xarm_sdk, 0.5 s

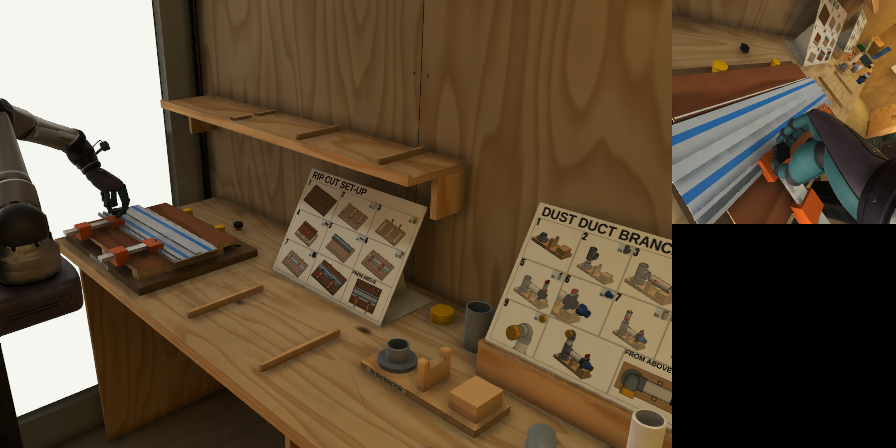R 439 387 103, 1 1 -100, 43 -90 0, 25, tips 15 26 124, 23 66 126, 6 66 125, -10 41 61, -21 39 56. Base. Camera -327 -1466 811, 62 69 -37, 75 -67 -1
arm.set_servo_cartesian([438.7, 387.4, 102.8, 180.0, -0.8, 25.5])
arm.set_gripper_position(224)
arm.move_thumb(14.7, 25.6, 123.9)
arm.move_index(23.4, 65.8, 125.7)
arm.move_middle(6.1, 66.0, 125.2)
arm.move_ring(-10.3, 40.6, 61.4)
arm.move_little(-21.5, 39.5, 55.5)
base.move(0.0, 0.0, 0.0)

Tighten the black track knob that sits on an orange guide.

arm.set_servo_cartesian([438.3, 387.1, 101.7, 180.0, 0.0, 4.4])
arm.set_gripper_position(90)
arm.move_thumb(16.2, 30.3, 123.6)
arm.move_index(23.4, 63.8, 125.2)
arm.move_middle(6.0, 63.8, 124.5)
arm.move_ring(-10.4, 40.8, 61.3)
arm.move_little(-21.0, 39.4, 55.8)
base.move(0.0, 0.1, 0.0)
